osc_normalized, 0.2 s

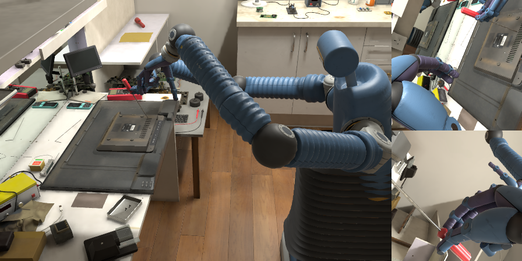R 975 -34 248, 69 70 -19, -68 71 17, 15, tips 15 27 144, 24 57 142, 7 58 142, -9 36 58. L 810 191 340, 5 16 -99, -91 41 2, 116, tips 15 27 139, 24 -111 142, 6 -111 142, -9 -31 71. Camera 533 1428 952, 10 -85 -52, -99 -10 -3

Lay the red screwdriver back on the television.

[0.034, -0.122, -0.033, -0.077, 0.187, -0.116, 0.99, 0.000, 0.000, 0.000, 0.002, 0.007, 0.003, 0.000, 0.000, 0.000, 0.000, 0.000, 0.000, 0.001, -0.004, 0.000, 0.000, 0.000, -0.001, -1.00, 0.000, 0.000, 0.000, 0.000, 0.000, 0.000, 0.000, 0.000, 0.000, 0.000, 0.000, 0.000]
